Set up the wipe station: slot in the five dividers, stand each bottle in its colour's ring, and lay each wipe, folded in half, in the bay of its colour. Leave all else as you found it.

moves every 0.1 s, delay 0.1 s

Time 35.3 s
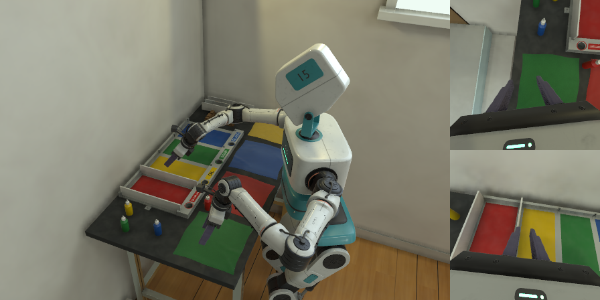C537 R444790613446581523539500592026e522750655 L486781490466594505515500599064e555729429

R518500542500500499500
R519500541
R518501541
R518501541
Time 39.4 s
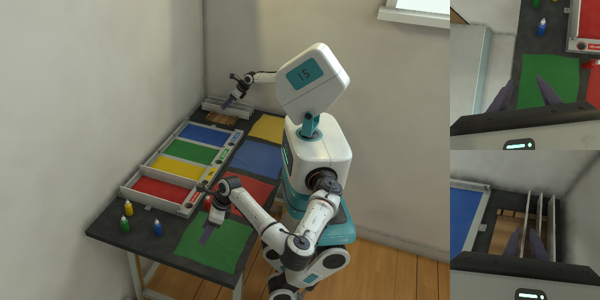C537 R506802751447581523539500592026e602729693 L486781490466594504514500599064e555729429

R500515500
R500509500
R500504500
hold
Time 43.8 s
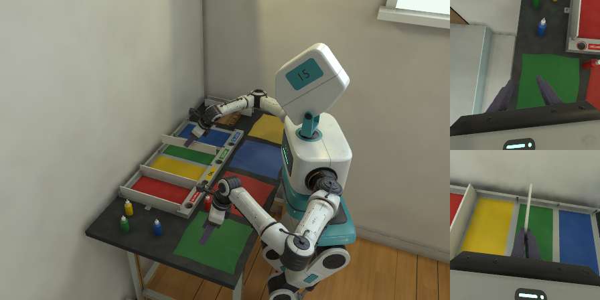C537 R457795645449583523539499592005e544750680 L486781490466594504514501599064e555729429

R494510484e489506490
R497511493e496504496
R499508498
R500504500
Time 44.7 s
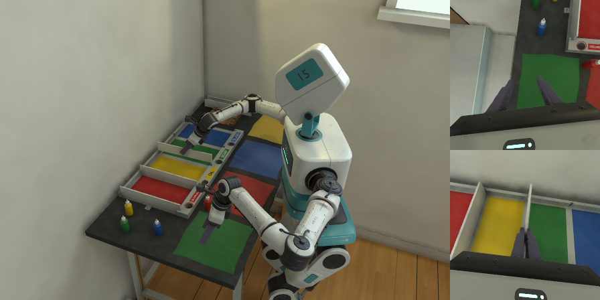C537 R454800639449583522539500592005e542752677 L486781490466594504514500599064e555729429

R500505499
R500506500
R500505500
R499502500
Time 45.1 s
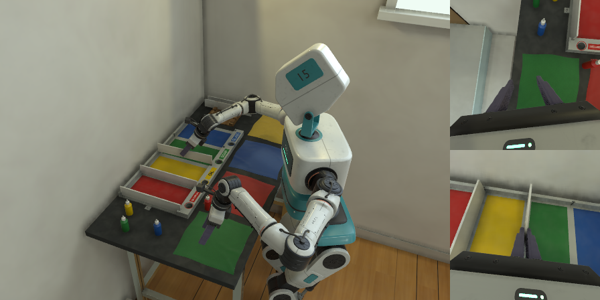C537 R454802639449583522539500592005e542753677 L486781490466594504514501599064e555729429

hold
R499500500
R498500500
R499501500
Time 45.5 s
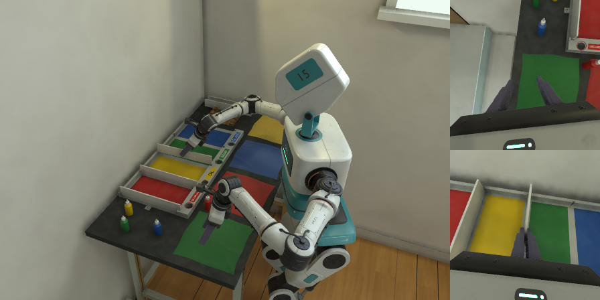C537 R454802639449583522539500592005e541753677 L486781490466594504514501599064e555729429

R500502500501500501500
R501503500501500502500
R501503500501500502500
R500504500
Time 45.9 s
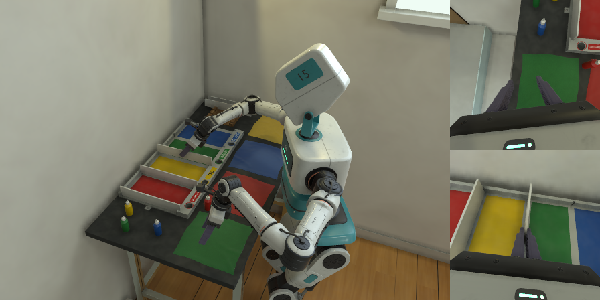C537 R454804639447582523539500592005e542753677 L486781490466594504514501599064e555729429

R500506500
R500506500
R500505500
R501505500
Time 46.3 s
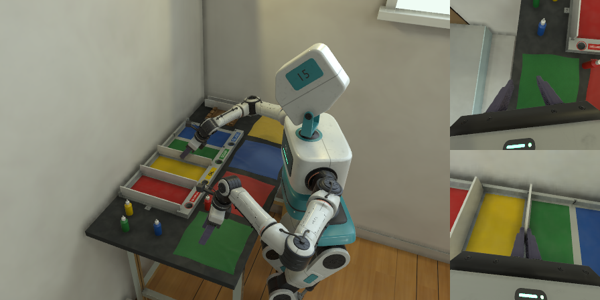C537 R454806639447582523540500592005e542754677 L486781490466594504514501599064e555729429

R501505500
R500503500
hold
hold
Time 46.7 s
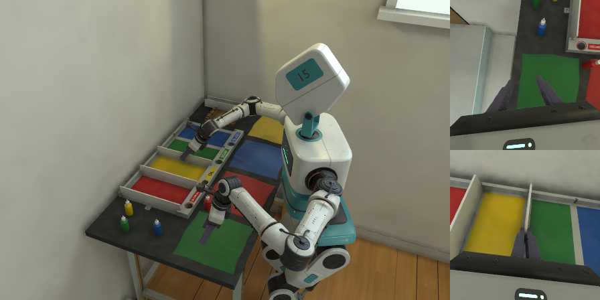C537 R454807639447581523540500592005e542755677 L486781490466594504514500599064e555729429

R500502500500500500521
hold
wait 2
R500500500
hold
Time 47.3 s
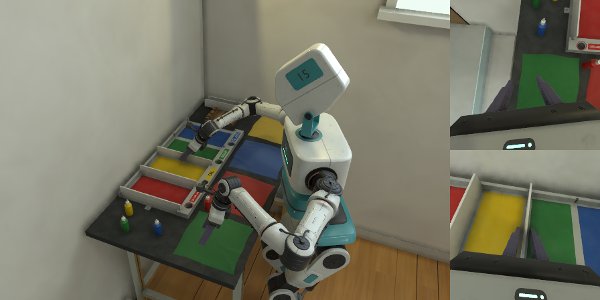C537 R454808639447581523540500592026e542755677 L486781490466594504514500599064e555729429

R500499500
hold
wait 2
R500496500
R500491500
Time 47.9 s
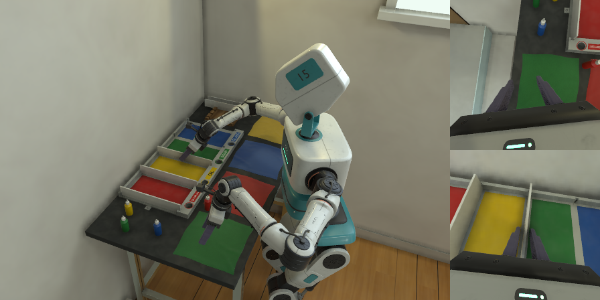C537 R454807639447581523540500592026e542755677 L486781490466594504514501599064e555729429

R500483500
R501476500
R502468505500500499500
R505465512
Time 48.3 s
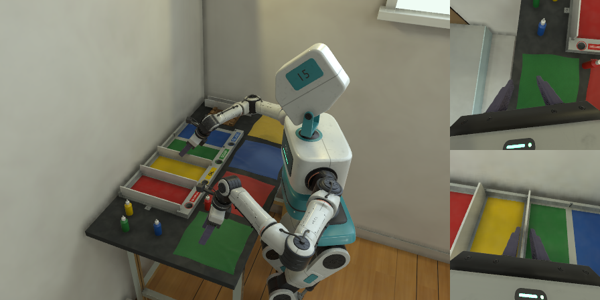C537 R455794640447582523539500592026e542752678 L486781490466594504514500599064e555729429

R511475524e517484516
R516490535
R518498540
R518500541
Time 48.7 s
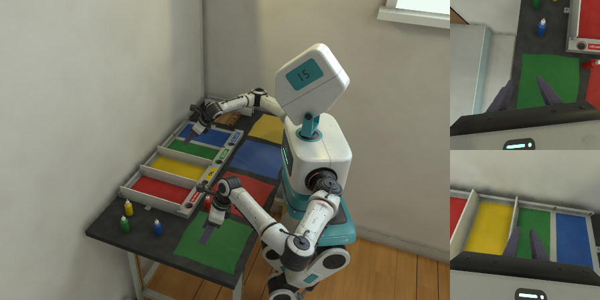C537 R462790656447582523539500592026e553746686 L486781490466594505515500599064e555729429

R518501541
R518500541
R519500541
R519500541
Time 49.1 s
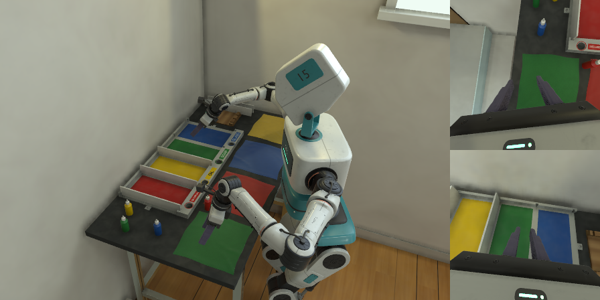C537 R469790672447582523539500592026e570741693 L486781490466594505515500599064e555729429

R518500541
R518500541
R518500541
R519500541
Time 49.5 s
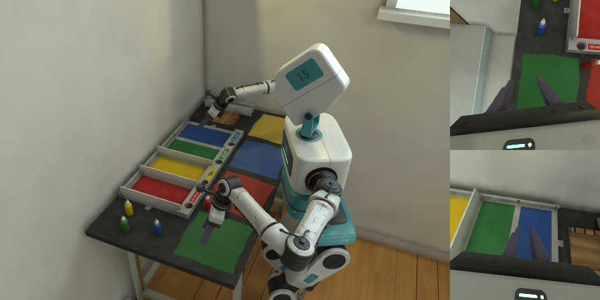C537 R479790692447582523539500592026e586734695 L486781490466594505514500599064e555729429

R519500541
R518500541
R518500541
R519500541e518495498
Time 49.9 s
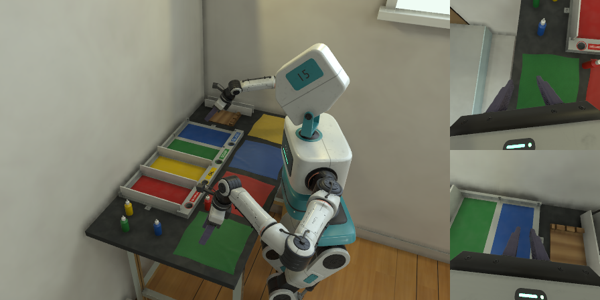C537 R487790710447582523539500592026e597728694 L486781490466594505514500599064e555729429

R519500541
R518500541
R519501541
R518500541
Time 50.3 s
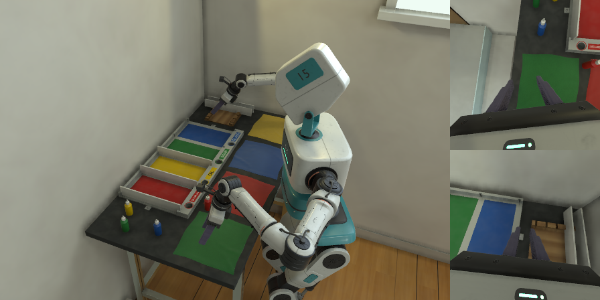C537 R496790728447582523539500592026e603727693 L486781490466594504514500599064e555729429

R518500541
R518499541
R519500541
R519500541
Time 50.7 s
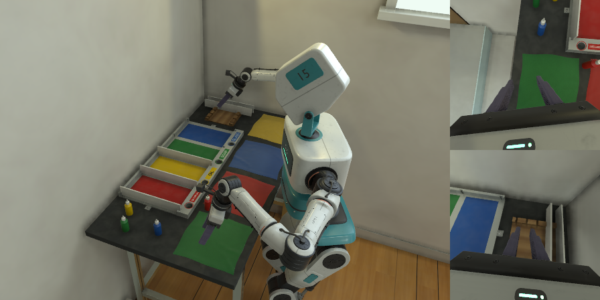C537 R503790744447582523539500592026e604727693 L486781490466594505514500599064e555729429

R518502540
R517505537
R512514526
R505520513
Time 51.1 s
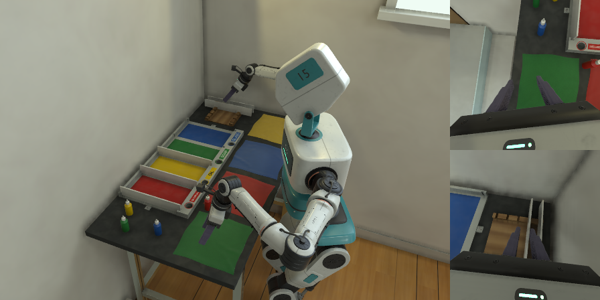C537 R510794760447582522539500592026e601730694 L486781490466594505514500599064e555729429

R501517504
R501511501
hold
R500502500
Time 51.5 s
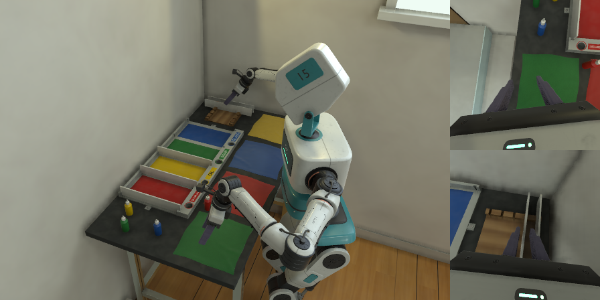C537 R511798760447582523539500592026e600731694 L486781490466594504514500599064e555729429

hold
R500500500
R500500500
R500504500
R500510500
R499516500
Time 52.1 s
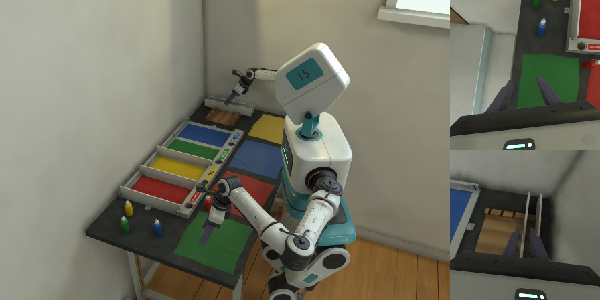C537 R511800760447582523540500592026e599731694 L486781490466594504514500599064e555729429

R499518500
R500515499
R500509500
R500504500
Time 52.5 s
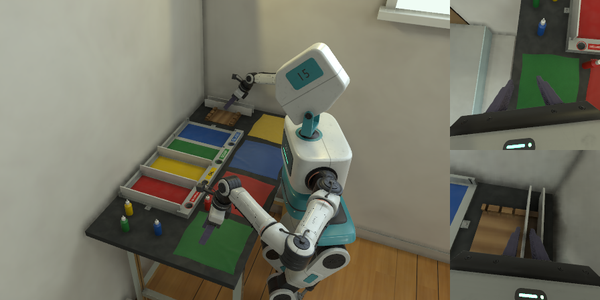C537 R510807760447582523539500592026e598732694 L486781490466594504514500599064e555729429

hold
hold
R500500500500500500474
R500500500
hold
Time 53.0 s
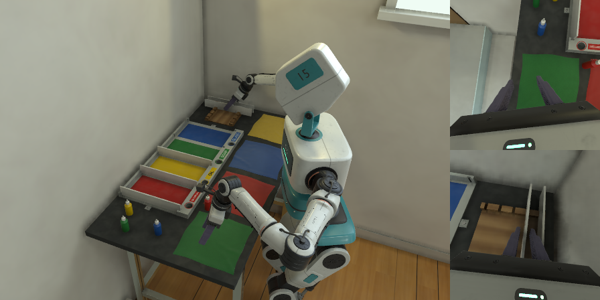C537 R510807760447582523539499592026e598732694 L486781490466594504514501599064e555729429

hold
hold
hold
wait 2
R500497500
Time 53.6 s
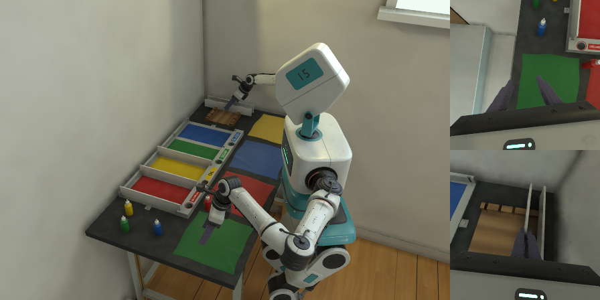C537 R510807760447582523539500592005e598732694 L486781490466594504514501599064e555729429

R500492500
R501486500
R500480499
R496476493
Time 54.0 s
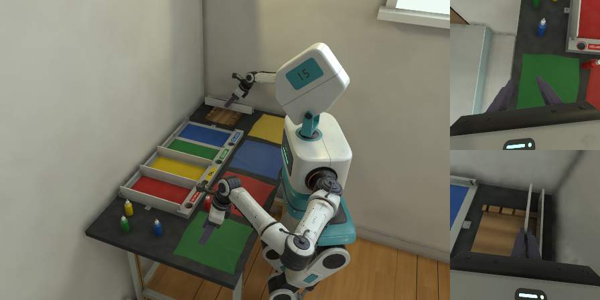C537 R511801760447582523539499592005e599731694 L486781490466594504514501599064e555729429

R492475485
R488484474
R484495464499500500500e508497498
R481500460
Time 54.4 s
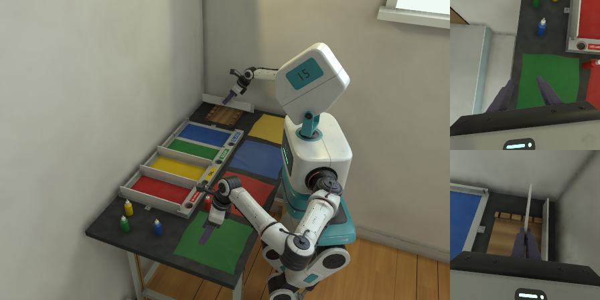C537 R505795749448582523540499592005e603728693 L486781490466594504514501599064e555729429

R481499460
R482500460499499499500
R482500460
R482500460
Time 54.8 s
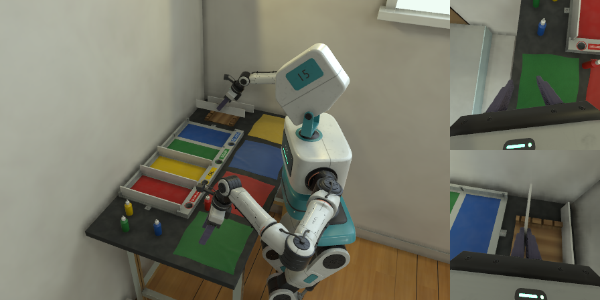C537 R496794730448583522539500592005e602727693 L486781490466594504514501599064e555729429

R482500461
R482500461
R481500460499500499500
R481500460
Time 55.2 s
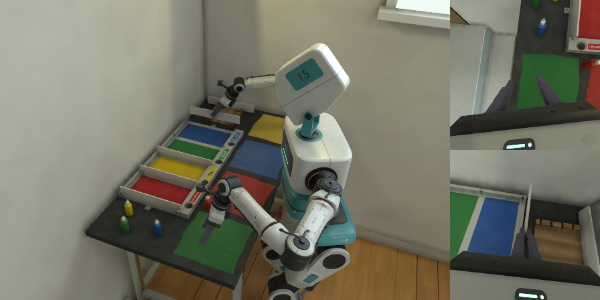C537 R487794712449583522540500592005e597728694 L486781490466594504514501599064e555729429

R482500461
R482500461
R482500460
R482501460
